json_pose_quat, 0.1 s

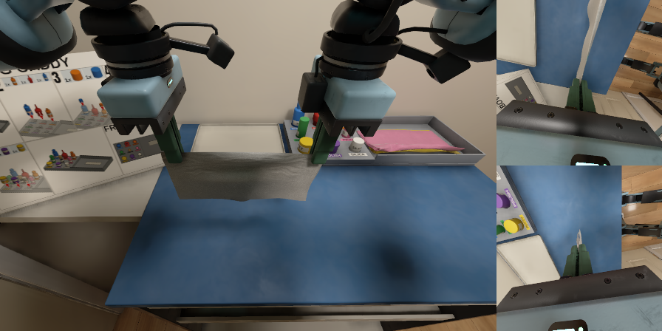R 436 -107 196, 1 0 -100, -100 0 -1, 2. L 439 113 195, 0 -1 -100, -100 0 0, 2. Base. Head 0 45. Camera 219 0 388, 71 0 -71, 0 -100 0
{"right": {"position": [0.436, -0.107, 0.196], "rotation": [0.005, -0.706, 0.708, -0.002], "gripper": 0.002}, "left": {"position": [0.439, 0.113, 0.195], "rotation": [0.002, 0.708, -0.706, 0.002], "gripper": 0.002}, "base": [0.000, 0.000, 0.000], "head": [-0.001, 0.786]}

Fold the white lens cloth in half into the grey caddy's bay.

{"right": {"position": [0.436, -0.108, 0.196], "gripper": 0.000}, "left": {"gripper": 0.000}, "base": [0.000, -0.011, 0.000]}
